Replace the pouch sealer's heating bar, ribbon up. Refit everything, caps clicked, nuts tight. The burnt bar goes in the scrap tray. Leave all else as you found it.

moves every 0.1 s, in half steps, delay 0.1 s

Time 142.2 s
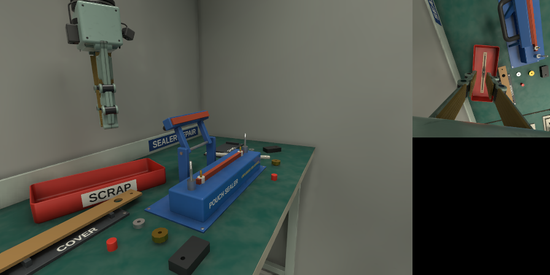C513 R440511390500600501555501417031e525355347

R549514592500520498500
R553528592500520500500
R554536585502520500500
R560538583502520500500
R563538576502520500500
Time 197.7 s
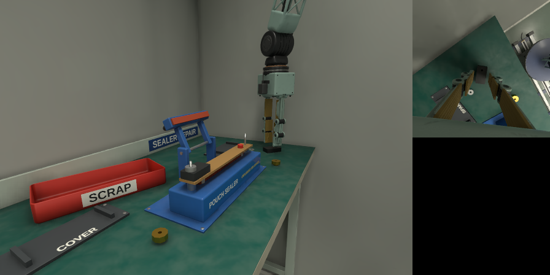C513 R564546458500600500528500404048e586357407

R498514500
R498528500
R498532500
R500524500
R500514500
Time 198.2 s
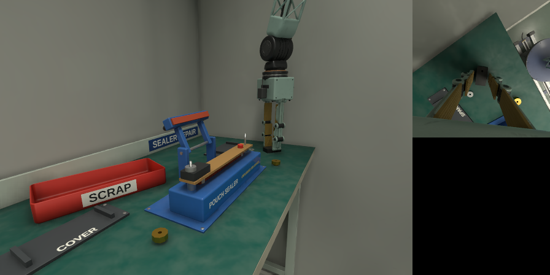C513 R564550458500600500529500404048e585360409

hold
hold
R500500500500500500460
R500500500500500500460
R500500500500500500460
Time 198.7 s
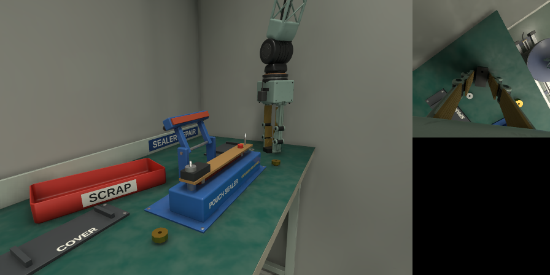C513 R564552458500600500529500404048e585362410

R500500500500500500460
R500500500500500500466
hold
R500498500
R498480498500498500500
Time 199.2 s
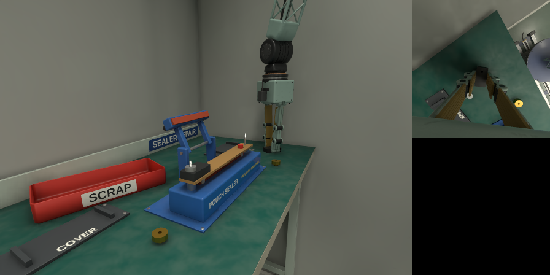C513 R564552458500600500529500404033e585362410

R493458491500496500500
R480436470500488500500
R463428451500480500500
R451430436498474498500
R446438429498470498500
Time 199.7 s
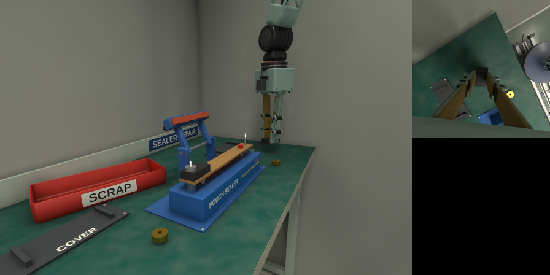C513 R560540453499600501537501407033e584352401

R443446425496468499500
R443448423496466501500
R441454421496466501500
R439456422496466501500
R439458420496466501500
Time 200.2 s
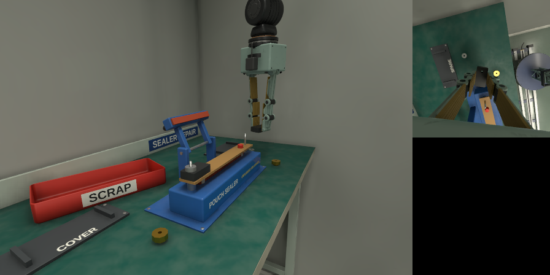C513 R545525433501600502562501422033e577339382

R438466418496466501500
R441484421496468503500
R448502428496470503500
R466518456496480503500
R485526480496492501500
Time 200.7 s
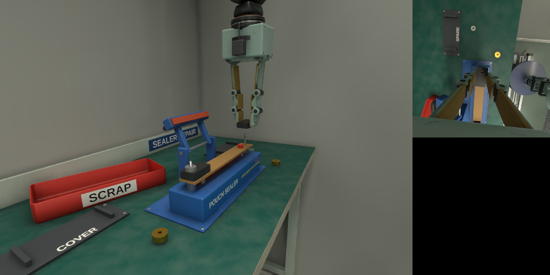C513 R529519412501600502583501444033e569332366

R495522497
hold
hold
hold
hold
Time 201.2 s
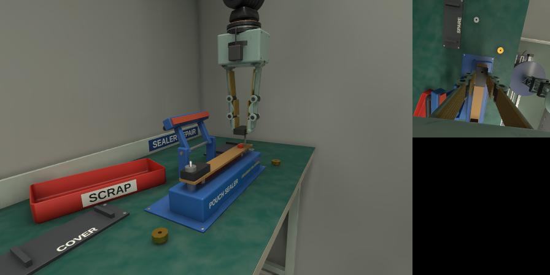C513 R527522410500600500585500447033e566335367

R500502500
R500504500
R500510500
R500514500
R500520500
R502522500
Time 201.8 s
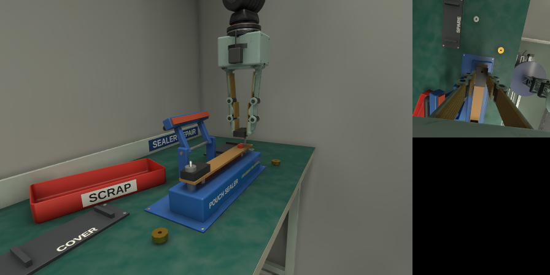C513 R527524410500600500585500447033e565336368

R500526500
R500528500
R500526500
R500520500
R500512500
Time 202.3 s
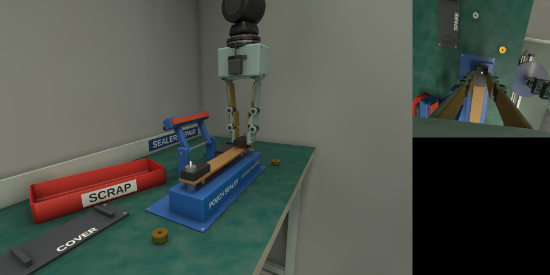C513 R527531409501600500585499447033e561340372

hold
hold
R500502500500500500515
hold
hold
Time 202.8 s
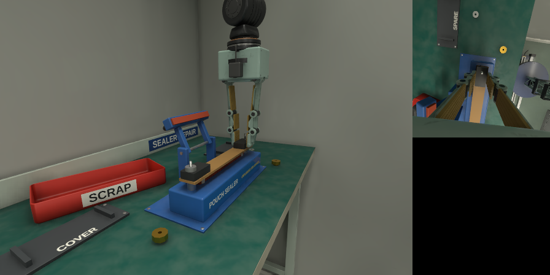C513 R527532409500600500585500447035e561341373

hold
R500490500
R500472500
R507456509
R518448528
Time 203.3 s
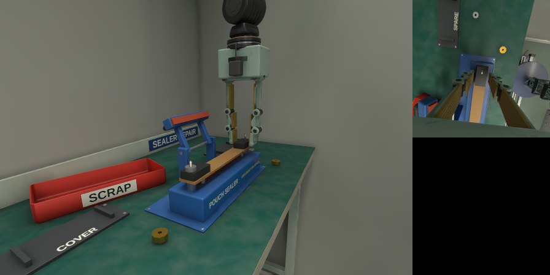C513 R527530409500600500585500447048e562339371

R533462552498500500488
R548494572
R552522586
R549534590
R541536591
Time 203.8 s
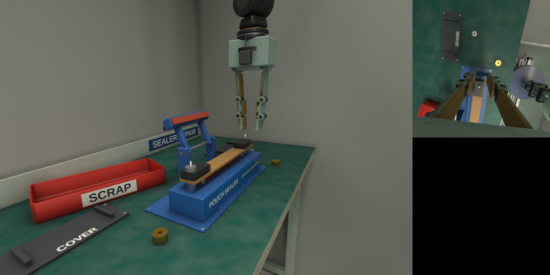C513 R536525424499600499585500447036e572338377

R531538597
R520540598
R511542597
R506550588
R504562572
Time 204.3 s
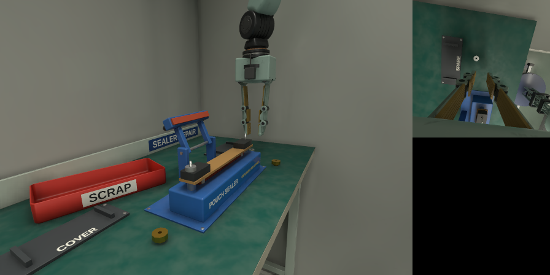C513 R544534449500600498585499447036e576351396

R503562548
R499550524
R499530508
hold
R500504500
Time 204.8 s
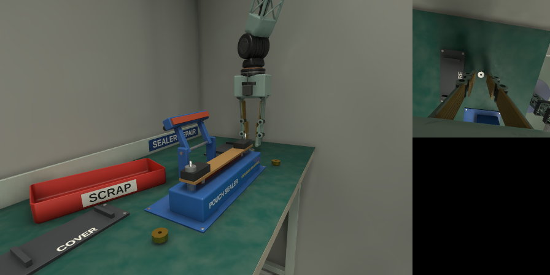C513 R544547460500600498585499447036e574363406

hold
hold
hold
hold
R500510500
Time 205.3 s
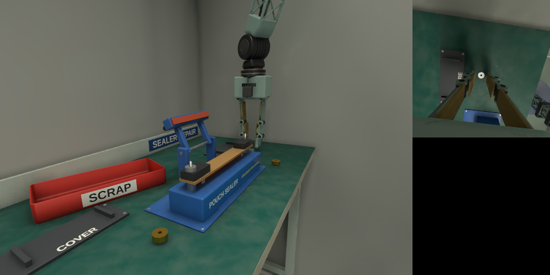C513 R544548460500600500585500447036e574363406

R500520500
R500524500
R500520500
R500510500
hold
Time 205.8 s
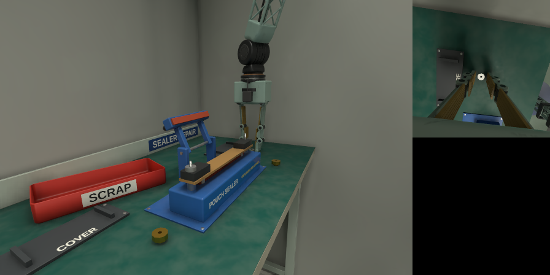C513 R544552460500600499585500447036e573366408

hold
R500500500502500500464
hold
R500500500500500500500
R500500500
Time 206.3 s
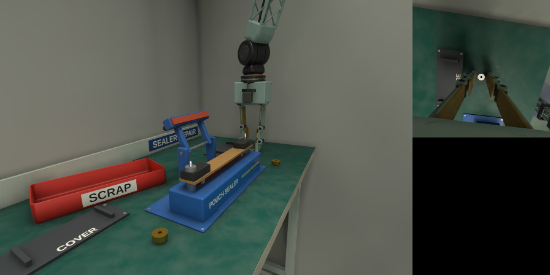C513 R544552460500600500585500447036e573366408

hold
hold
hold
hold
R500496498
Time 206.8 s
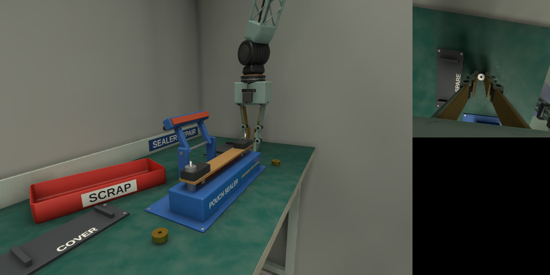C513 R544553460500600500585500447020e573366408

R497478496
R497456490
R489432467
R482422444
R476422427
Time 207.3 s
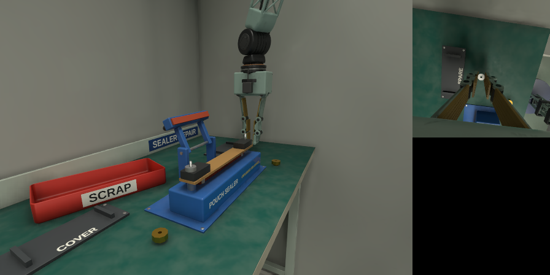C513 R543542456499600501584501446020e574359403

R475430419
R472438413
R471442409
R469448407
R469454405
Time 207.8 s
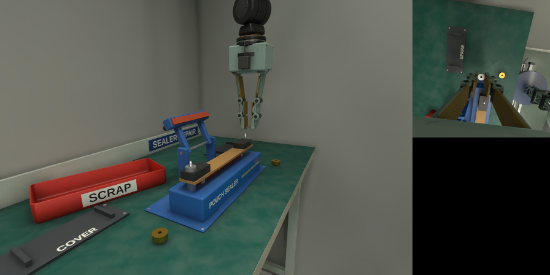C513 R536524433500600502585501447020e573341382

R471472409
R474492417
R481514446
R491526477
R497522496
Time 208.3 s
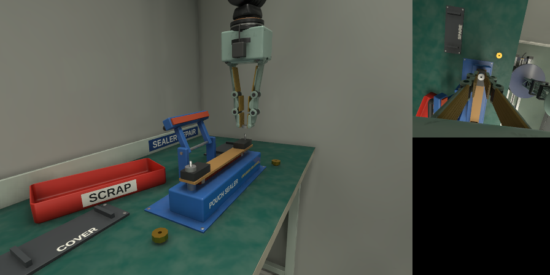C513 R530521413501600502585500447020e569333368

R500510500
hold
hold
hold
hold
R500502500
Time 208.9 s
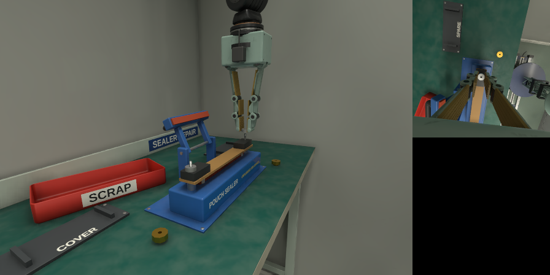C513 R530523413500600500585500447020e567335370

R500504502
R500510502
R500514500
R500518500
R502520500
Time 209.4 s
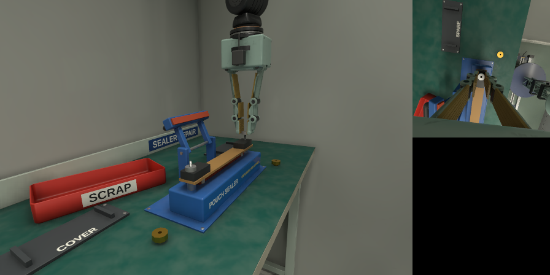C513 R529525414500600500585500447020e567336371

R502520500
R500516500
R500510500
hold
hold
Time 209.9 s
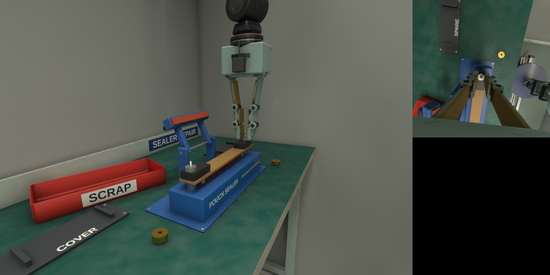C513 R530529414500600500585500447019e565339373

hold
R500500500500500500517
hold
hold
hold
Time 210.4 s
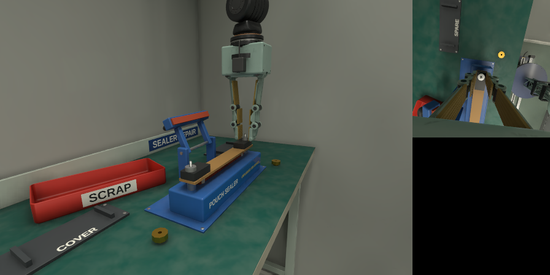C513 R530529414500600500585500447036e565339373

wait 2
R500490500
R502470500
R519458504500506500500
R546460512500516500500
R571480521500524500506
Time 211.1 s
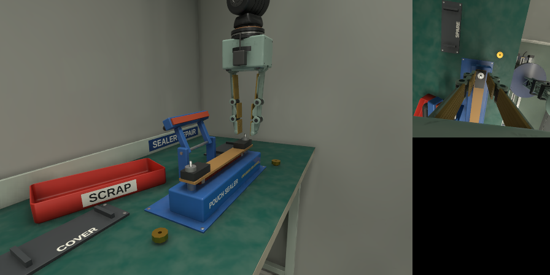C513 R531524414500600500584500445036e568336371

R588510522498528500500
R584544523498528500500
R571570521500524498500
R552582513501516496500
R532588510502510498500
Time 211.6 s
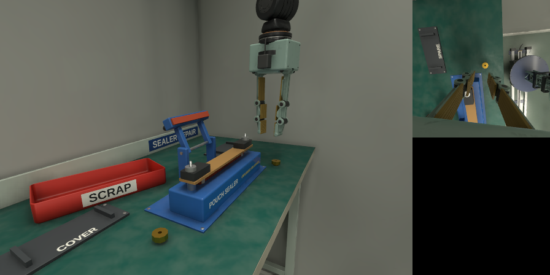C513 R551529419499600499569500427042e578337380

R515576504
R506554501502502498500
R502528500
hold
R500502500
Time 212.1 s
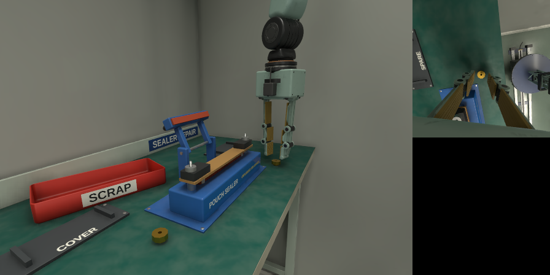C513 R556546420500600499565500424042e574348392

hold
hold
hold
R500514500
R500528500
